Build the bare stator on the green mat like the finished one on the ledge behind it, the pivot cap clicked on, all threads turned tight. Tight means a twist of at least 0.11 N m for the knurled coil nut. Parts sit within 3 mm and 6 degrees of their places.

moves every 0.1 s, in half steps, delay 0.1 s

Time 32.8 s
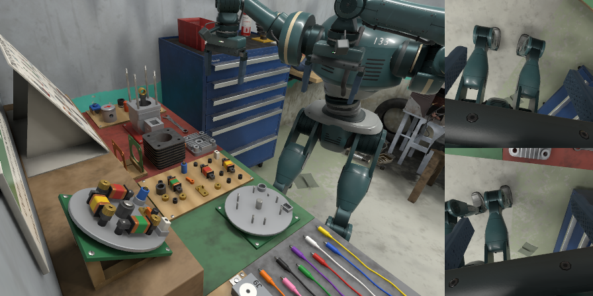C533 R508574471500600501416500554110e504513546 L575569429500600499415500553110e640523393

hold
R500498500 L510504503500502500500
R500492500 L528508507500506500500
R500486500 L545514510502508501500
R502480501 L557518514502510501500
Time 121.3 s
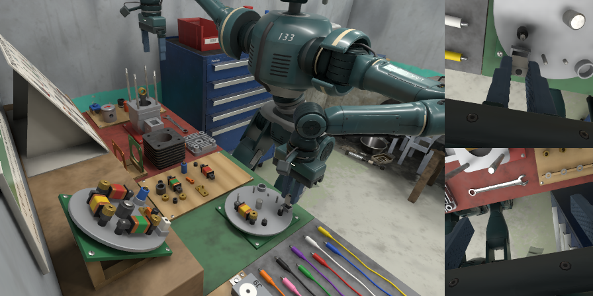C533 R446570509500600501438500578110e468512581 L551619385500600500438500578017e625552379

hold
L497502499499500507500
L496504500500500517500
L500506500502500521500
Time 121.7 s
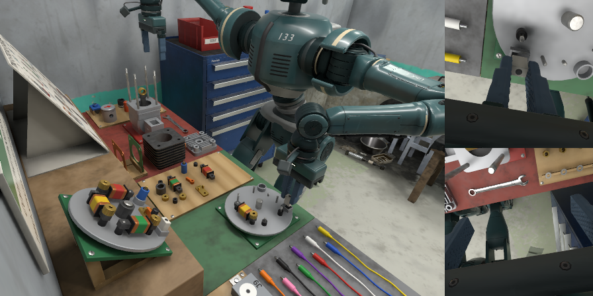C533 R446570509500600501438500578110e468512581 L551619385494600500438496578017e628552380

L500506500502500521500
L500506500501500513500
L502506499501500504500
L506506500
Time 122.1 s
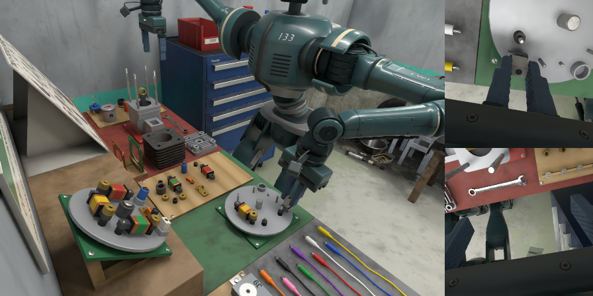C533 R446570509500600501438500578110e468512581 L551620385484599501439489578017e633553383

L508504499
L506504500498500490500
L502506499497500482500
L499506498497500477500
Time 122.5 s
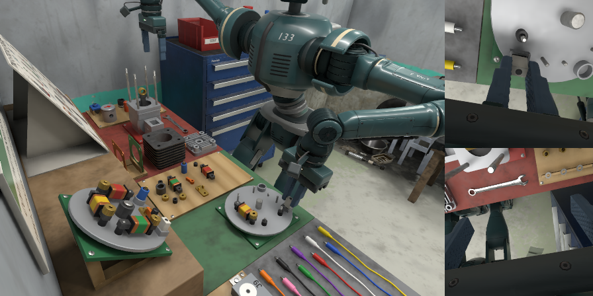C533 R446570509500600501438500578110e468512581 L551621385490599501438493579017e631553382

L497504499498498479500
L499504498499498487500
hold
L502504499499500498500
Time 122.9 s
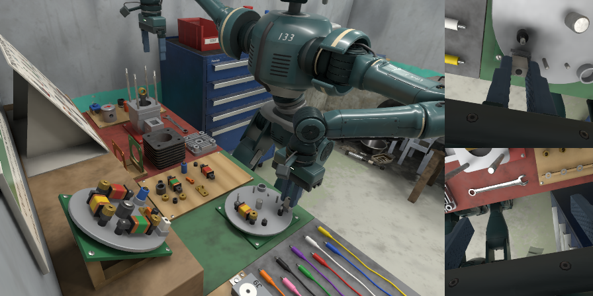C533 R446570509500600501438500578110e468512581 L551621385499600500438499578017e625552379

hold
hold
L500508500
L500514500
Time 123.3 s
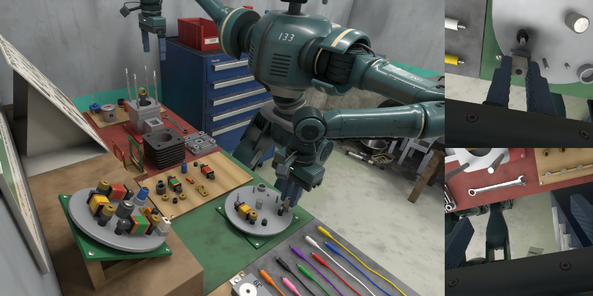C533 R446570509500600501438500578110e468512581 L551622385500600500438500578017e625553379

L502518499
L502522499
L502526499
L502526499
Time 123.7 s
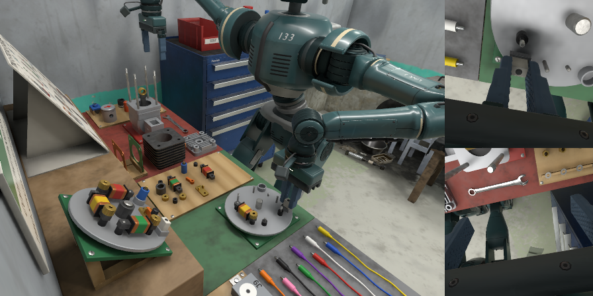C533 R446570509500600500438500578110e468512581 L551623385500600499438500578017e624553378

L502522499
L502520499
L502514499
L502508499
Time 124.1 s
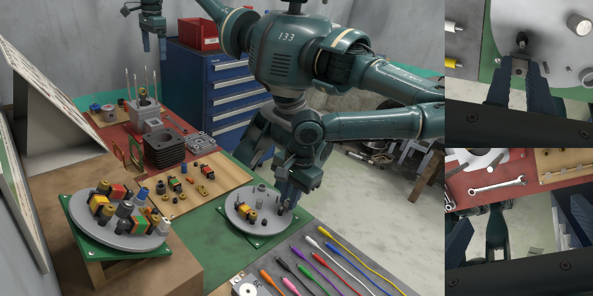C533 R446570509500600500438500578110e468513581 L551623385500600500438500578017e624553378

L502506499
hold
hold
L502506499500500500510
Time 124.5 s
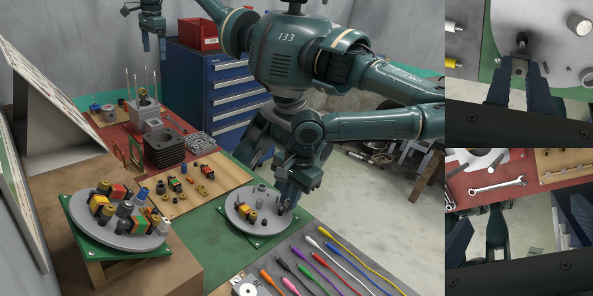C533 R446570509500600501438500578110e468513581 L551623385500600500438500578017e624553378

hold
hold
hold
L501496502
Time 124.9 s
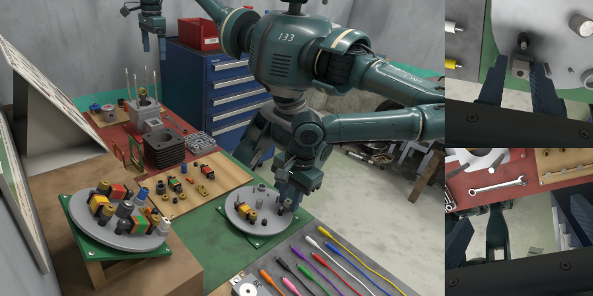C533 R446570509500600501438500578110e468513581 L551624385500600500438500578027e624553379

L500484500
L496472501500496500500
L471470509500478500500e472490485
L444474516500454500500e440488475
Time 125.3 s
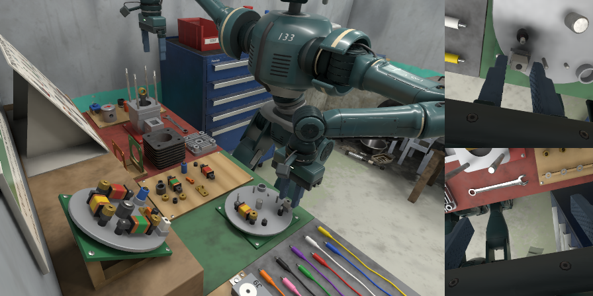C533 R446569509500600501438500578110e468512581 L549619386500600500432500574027e622552378

L423484523502436499500e415490472
L412494527500426500500e404494472
L408498529500422500500e399494478
L405500527501422502500
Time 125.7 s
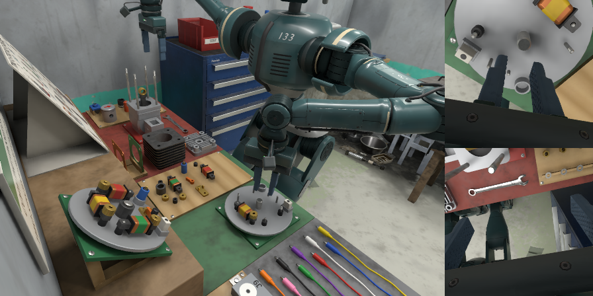C533 R446570509500600501438500578110e468512581 L533617390501600500407501536027e607550373

L405500527501422502500
L406502529500422500500
L410504528500422500500
L414508526501426502500
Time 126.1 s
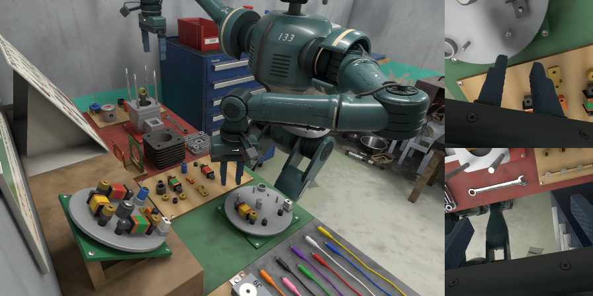C533 R446570509500600501438500578110e468513581 L510618397501600500404501471027e579551372

L429516522501438502500
L447524517501452502500
L467528509501472502500
L488526503500490500500
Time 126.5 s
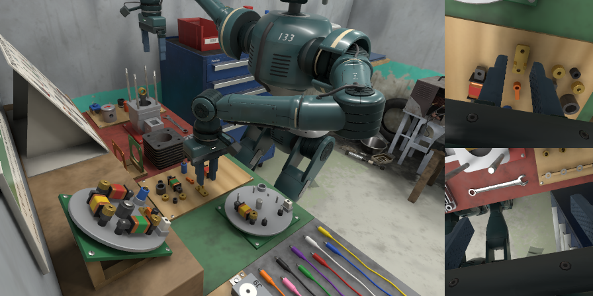C533 R446570509500600501438500578110e468513581 L498622401500600500420500440027e568553375

L498516501498498501500
L500506500
L500500500500500500500
hold
